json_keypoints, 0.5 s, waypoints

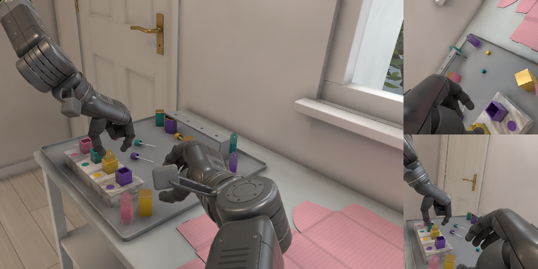R 431 -185 159, -9 71 -70, 66 57 50, 36, tips 15 21 124, 21 72 125, 4 72 125, -12 73 122, -28 75 109. L 446 29 119, 5 17 -98, -97 24 -1, 17, tips 15 -24 124, 15 -69 125, 6 -44 74, -10 -40 66, -21 -39 59. Base. Camera 149 -551 472, 62 65 -44, 74 -68 5
{"right": {"points": [440.9, -270.3, 242.6, 412.2, -201.1, 144.7, 449.3, -169.1, 172.7], "thumb": [15.0, 20.9, 124.5], "index": [21.0, 72.3, 125.4], "middle": [4.1, 72.3, 125.4], "ring": [-12.4, 73.0, 121.7], "little": [-27.6, 74.8, 109.4]}, "left": {"points": [440.3, 7.8, 237.0, 428.4, 33.2, 118.9, 464.5, 24.2, 119.2], "thumb": [14.9, -24.3, 124.3], "index": [15.5, -69.4, 125.1], "middle": [6.3, -43.6, 74.1], "ring": [-9.6, -40.4, 65.8], "little": [-21.4, -39.3, 59.1]}, "base": [0.0, 0.0, 0.000]}

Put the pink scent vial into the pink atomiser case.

{"right": {"points": [440.8, -270.1, 242.3, 412.0, -201.0, 144.4, 449.2, -168.9, 172.5], "thumb": [15.1, 20.5, 124.5], "index": [20.9, 71.9, 125.7], "ring": [-12.5, 72.9, 121.8], "little": [-27.5, 75.1, 109.4]}, "left": {"points": [417.5, -62.9, 235.7, 405.3, -48.7, 115.7, 432.3, -74.3, 115.7], "thumb": [15.0, -24.0, 124.3], "index": [15.4, -68.4, 125.0], "middle": [6.3, -43.9, 74.3], "ring": [-9.7, -40.4, 65.1], "little": [-20.7, -39.3, 58.3]}}
